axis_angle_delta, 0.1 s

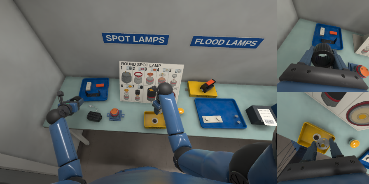R 479 -192 108, 0 -1 -100, 49 -87 1, 43. L 583 315 156, 76 -9 -64, -12 -99 0, 58. Base. Camera 101 -9 887, 56 -7 -82, -13 -99 0

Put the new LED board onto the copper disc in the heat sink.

right position: 1.1 6.1 0.1; rotation: 0.01 0.05 1.00 9.5; gripper: 4.1
left position: 0.0 0.0 0.0; gripper: 4.8
base: 0.0 0.0 0.0
